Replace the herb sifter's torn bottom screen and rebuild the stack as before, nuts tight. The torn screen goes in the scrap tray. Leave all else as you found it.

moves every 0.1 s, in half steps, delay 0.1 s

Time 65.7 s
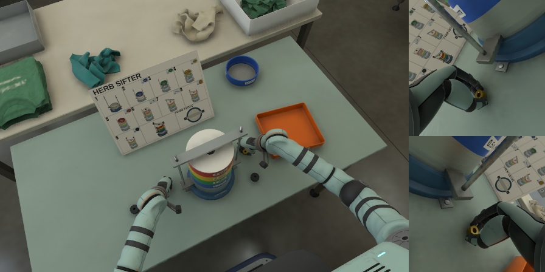C563 R535763369500600500418500557014t513526604i518552605m504552605e612719310 L460763330500600500492500400014t512474604i518448605m503447604e443707235

hold
hold
R500498500
hold
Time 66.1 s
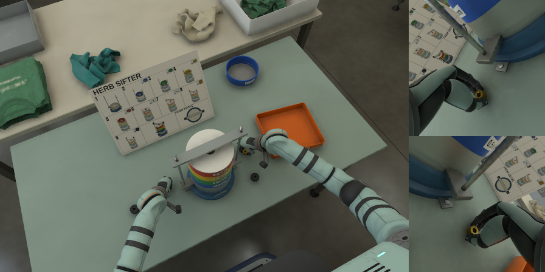C563 R535763369500600500418500557014t513526604i517553605m504552605e612719310 L460763330500600500492500400014t512474604i518448605m503447604e443707235

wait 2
Rt500503499i500498499 Lt501495499i500503499m500501500
R501498498500502500500t501500500i500499500m500499500 L500498500500502500500t501500500i500501500m500501500
Rt500499500i500501500m500501500 Lt500501500i500499500m500499500
Rt500498500i500502500m500502500 Lt500502500i500498500m500498500
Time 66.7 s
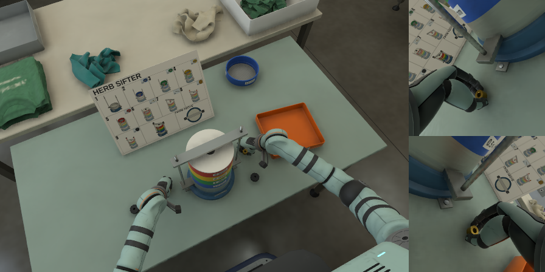C563 R535763369500600500418500558015t513525604i518553605m503552605e611719310 L460762330500600500491500400015t512475605i518448606m503447605e443707236

Rt500498500i500503500m500503500 Lt500502500i500497500m500497500
R501494498t500497500i500503500m500504500 L501496498t500502500i500496500m500496500
R501478498t500490500i500508500m500509500 L501480498500498500500t500509500i500489500m500491500
R501456498t500488500i500510500m500511500 L501456498500494500500t500512500i500486500m500489501
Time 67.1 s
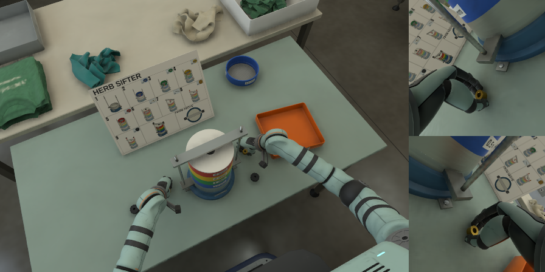C563 R535762369500600500418500558021t513523604i518557605m503556605e611719310 L460762330500600500491500400021t512477605i518444605m503444605e442707236

R506432501500504500500i500509500 L497432496500484500500t500510500i500490500
R514414504500510500500t500495500 L492414494500476500500m500495500
R516404503500512500500m500502500 L485402491500472500500
R518400504500514500500m500501500 L480400491500472500500
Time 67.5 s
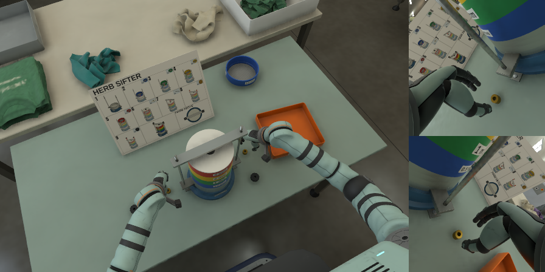C563 R537747369500600500421500561041t513512604i518566605m503566605e614716313 L458747329500600500505500400042t512488605i518433606m503434605e439703235

R516398503500514500500 L482400492500474500500
R513398501498514499500 L486396491500474500500
R506398496498514499500 L496396494499474502500
R496396489500514500500e479464532 L510396498500478500500
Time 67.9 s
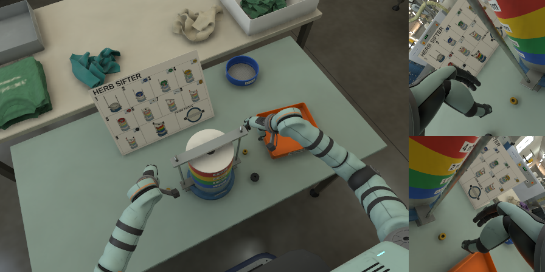C563 R539722370500600500429500571042t513512604i518566605m503566605e615707321 L454722327500600500528500404042t512488605i518433606m503433605e433692237

R488398483500514500500 L523398502498488499500
R481402475498514499500 L531400505
R472406469498514499500 L540404508
R467408467500514500500 L549408509500500500500
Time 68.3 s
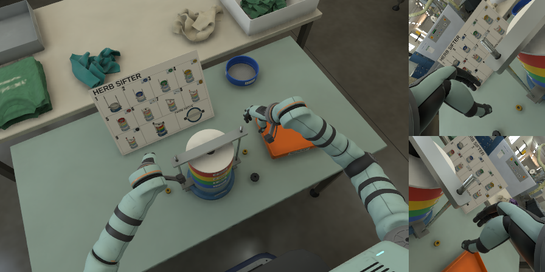C563 R535701365500600500437500578042t513512604i518566605m503566605e609697328 L461701329500600500533500406042t512488605i518433606m503433605e433680245

R461410464500514500500 L555412510
R460418462500514500500 L557418511
R465446466500512500500e457454516 L551446508
R471480471499510502500 L543478507
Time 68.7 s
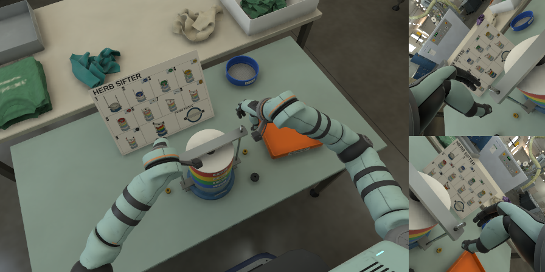C563 R527685358500600501446500584042t513512604i518566605m503566605e600683334 L472685331500600500533500406042t512488605i518433606m503433605e436668255

R482514481 L524514505
R494538493 L508540502
R501546498500500500500 L504546497
R504540497 L502538496
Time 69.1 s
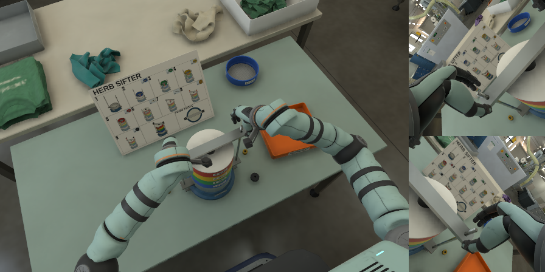C563 R524690356500600500448500585042t513512604i518566605m503566605e599686333 L475690332500600500533500406042t512488605i518433606m503433605e437671257

R502520496 L501522498e505526498
hold
hold
hold
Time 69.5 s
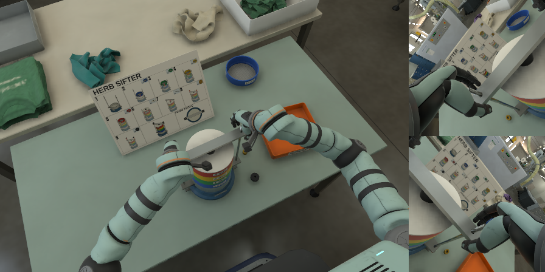C563 R524695356500600500448500585042t513512604i518566605m503566605e600690331 L475695332500600500533500406042t512488605i518433606m503433605e438675256

hold
Rt500503500i500497500m500497500 Lt501495500i500503500m500502500
R501498498500502500500t500509500i500492500m500492500 L502496496500502500500t501493500i500509500m500508500
Rt500503500i500496500m500496500 Li500512500m500511500
Rt501515498i500491499m500496499 Lt500495500i500506500m500507500
Rt503532488i499480494m500490496 Lt500496500i500503500m500505500
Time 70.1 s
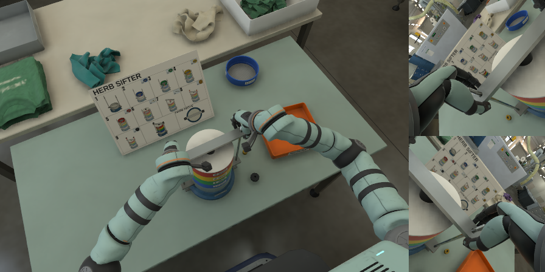C563 R524695356500600500449500586031t513517605i518561605m503561605e599690331 L475695332500600500532500405029t513482605i518441606m503441605e438675256

Rt506546474i499469486m501483493 Lt500499500i500503499m501500500
Rt507547470i499468484m501484493 Lt502479494i499516495m500507498
Rt507547470i499467483m501484494 L501498498t504462482i499529488m500514494
Ri499467483 Lt507452469i498536481m500519491
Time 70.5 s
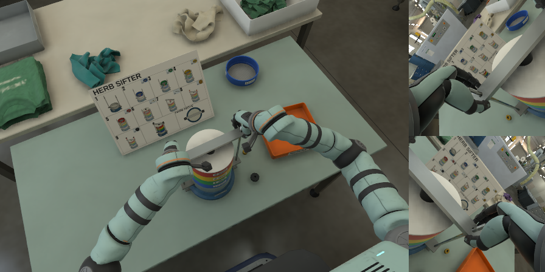C563 R524695356500600500449500586023t514522604i518558605m504558604e600690331 L475695332500600500532500405025t513480604i518442605m504443605e438675256

R501492498t506546470 L501494498t507454470
R501476498t505543474i498470487m499485495 L501476498t506454472
R501458498500498500500t504539479i499474489m499487495e488478508 L501458498500498500500t505458476i499533484m502517493
R501450498t503535483i499477491m499489496 L501450498t504463482i499529488m502514495
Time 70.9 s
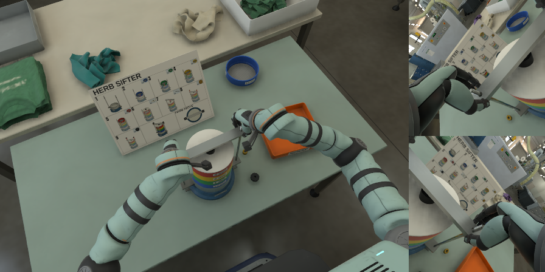C563 R524692356500600500449500586023t514522604i518558605m504557604e599689332 L475692332500600500533500405023t514479604i518443605m502444605e438674256

R501448498t502530487i498480493m500491497 L501450498t502469487i499524491m502511496
R501448498t501526490i498483495m500493498 L501450498t501476491i500519494m501508497
R503452495t501524491i500484495 L503452495t500484495i500514496m500506498
R509464480t501523492m501493498 L510464478t499489497i499511497m500504498
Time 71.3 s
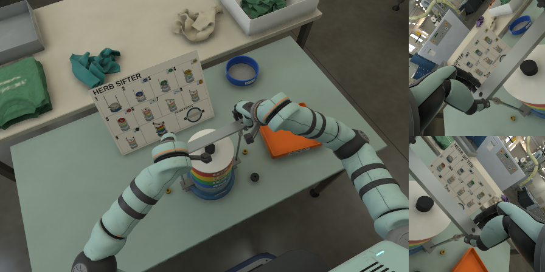C563 R524682356500600500448500585024t513522604i518559605m503558605e598681334 L475681332500600500533500406024t514480604i519443606m504444605e438667258

R519482460t501522492 L521482459t499491498i499509498m500503499
R531508437t502528489i499481493m501491497e532500502 L531510437t499487497i499511497m500504498e485502480
R539534421t503533486i499477492m500489496e543514498 L539536421t500481495i499514496m500506498e482514472
R537558420t503535483i499476490m500488495e544528492 L536558422t501471490i499520493m500509497e483526470
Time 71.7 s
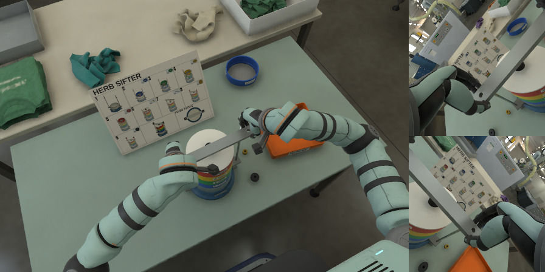C563 R529681346500600501448499585024t513522604i517558605m504558605e602676336 L480681322500600500533500406025t513481604i518443606m504444605e435663255

R532574431t504538481i500473489m500486495e535546486 L531574433t504460481i499528488m500513495
R526586444i500473489e528566478 L526586444t504459479i499529487m501514494
R520594456t504539481i502472489e526582468 L521594455t503460480
R518598466t504539480e525592456 L516598466t503463483i499527489m501513495
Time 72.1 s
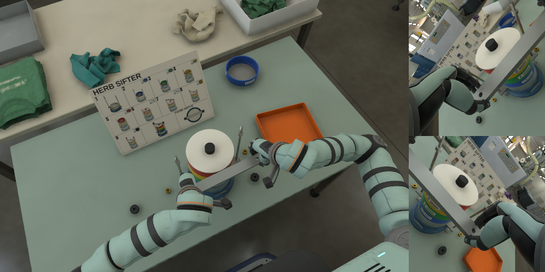C563 R536699332500600501448499585023t513521604i516558605m503557605e611686333 L487699308500600500533500406023t514480604i517443606m504444605e432671249

R514600469t503537482i500475490e525596446 L513600471t502468487i500524491m500511496
R513602473t502533486i501478492m500489496e528590440 L513602473t500473491i499520493m500509497
R511602476t502530488i501481493m500490496 L513602477t499480494i497516495m500507498
R509602480t500527490i499483494m500492497 L511604481t498485496i497512496m500505498
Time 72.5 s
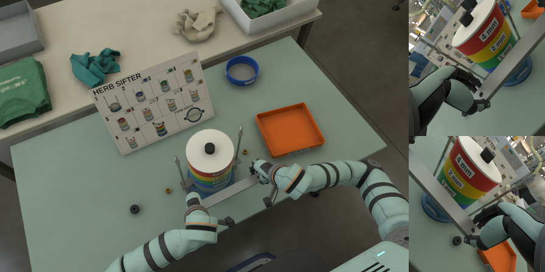C563 R539725326500600500448500586024t514521604i518558605m503557605e619710318 L490725302500600500534500406024t514481605i518443606m504444605e435692240

R508602482t500524492i499485495 L508604482t499488497i500509497m500504498
R508604484t500522493i499486496m501493498 L508604484t499490498i500508498m500503499e515550463
R506602487 L506602487t499488497e514540469
R504594491t500525491i500484495 L504594491t500481495i499513497m500505499e516534474
